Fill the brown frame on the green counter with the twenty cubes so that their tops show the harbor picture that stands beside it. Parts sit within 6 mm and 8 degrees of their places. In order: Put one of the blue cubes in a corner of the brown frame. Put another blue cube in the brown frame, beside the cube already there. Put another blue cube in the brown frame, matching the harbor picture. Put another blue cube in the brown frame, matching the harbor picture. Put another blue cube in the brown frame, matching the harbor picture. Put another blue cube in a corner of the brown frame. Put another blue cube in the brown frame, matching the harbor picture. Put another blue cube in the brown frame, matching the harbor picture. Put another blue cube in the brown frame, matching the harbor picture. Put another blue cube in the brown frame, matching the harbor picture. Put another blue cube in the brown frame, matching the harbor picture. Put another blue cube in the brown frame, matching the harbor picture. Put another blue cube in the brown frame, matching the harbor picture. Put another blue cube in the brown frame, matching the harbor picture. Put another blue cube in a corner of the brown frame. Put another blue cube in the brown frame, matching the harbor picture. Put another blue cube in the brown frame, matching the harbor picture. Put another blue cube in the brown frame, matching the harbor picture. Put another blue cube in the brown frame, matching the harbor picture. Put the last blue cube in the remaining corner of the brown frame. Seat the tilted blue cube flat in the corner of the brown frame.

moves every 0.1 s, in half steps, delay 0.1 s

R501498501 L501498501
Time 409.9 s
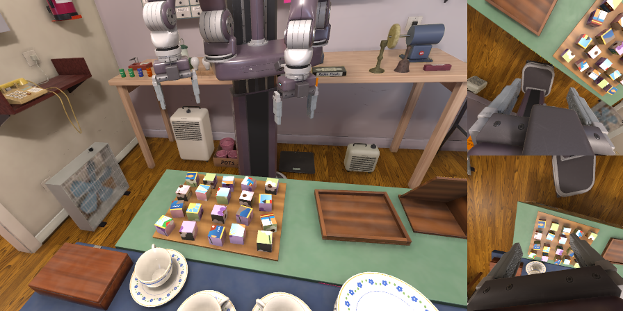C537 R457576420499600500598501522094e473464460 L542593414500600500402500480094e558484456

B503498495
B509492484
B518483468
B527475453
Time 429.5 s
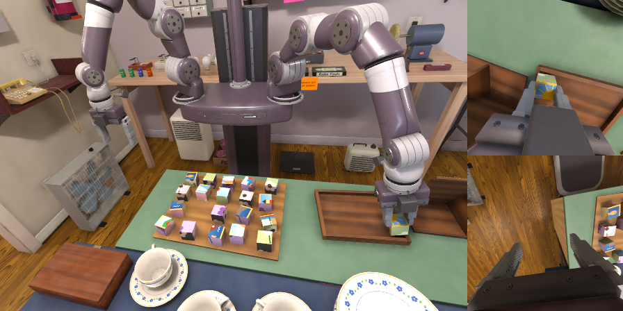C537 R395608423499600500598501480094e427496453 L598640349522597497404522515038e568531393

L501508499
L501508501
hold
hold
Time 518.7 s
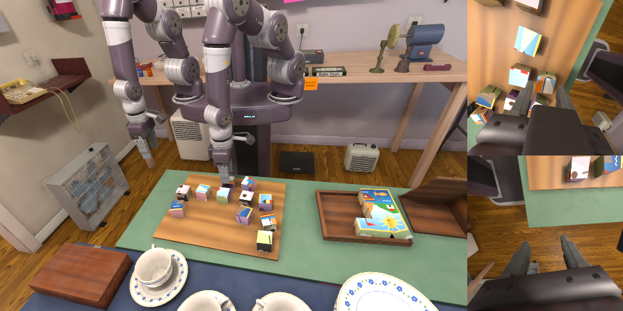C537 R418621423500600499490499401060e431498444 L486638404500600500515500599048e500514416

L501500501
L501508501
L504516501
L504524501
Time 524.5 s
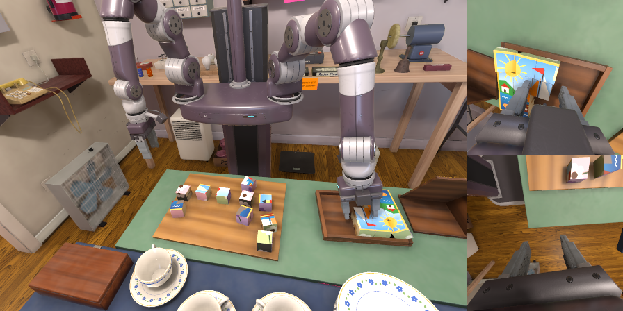C537 R418621423499600500490499401060e431498444 L580643360523597497404523515060e559525392

L499466501
L482454501500498503500
L448458501500494506500
L417472500500488508500
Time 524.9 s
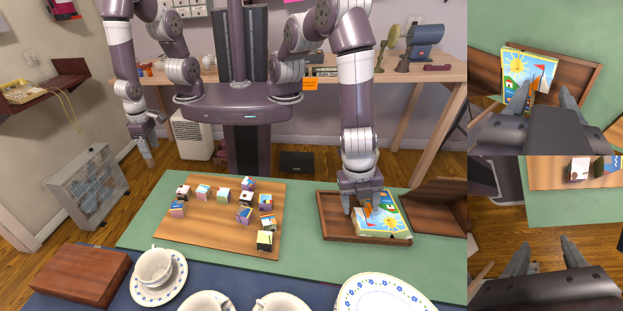C537 R419621423499600500490499401060e431498444 L577637360522598497403522514060e558521394

L392486501500486511500
L384496501498486513489
L383500502498486513500
L383500502500486514500
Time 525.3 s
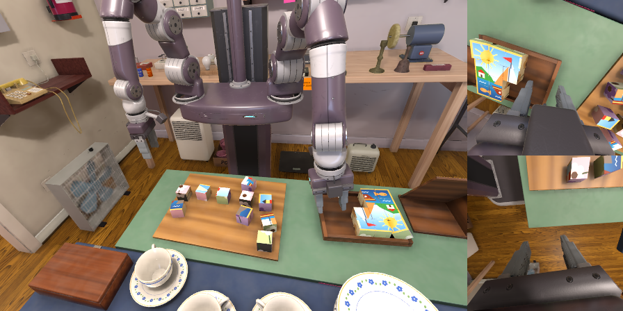C537 R418621423499600500490500401060e431498444 L555634360515599498401515504049e547517395

L385500502500486514500
L390502501500486514500
L397500500501486513500
L409502501501488513500
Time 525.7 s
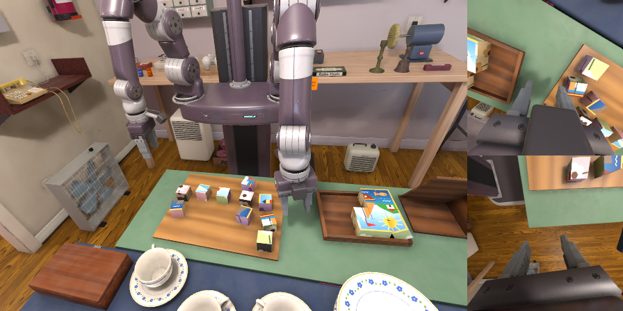C537 R418621423499600500490499400060e431498444 L532634359507600499400507494049e535517395

L422504503501490510500
L442512500500492508500
L462520501
L480518500500498506500
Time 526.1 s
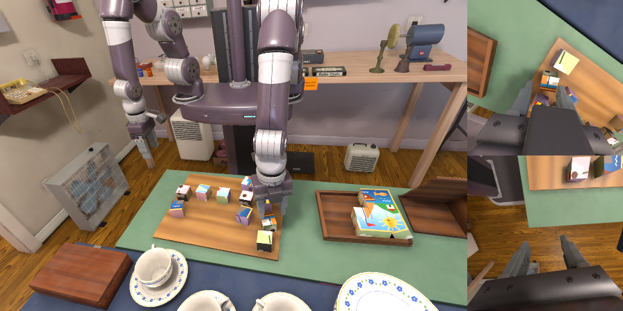C537 R418621423499600499490499400060e431498444 L518636359502600500401502488049e527519395

L493510501500498503500
hold
hold
hold
hold
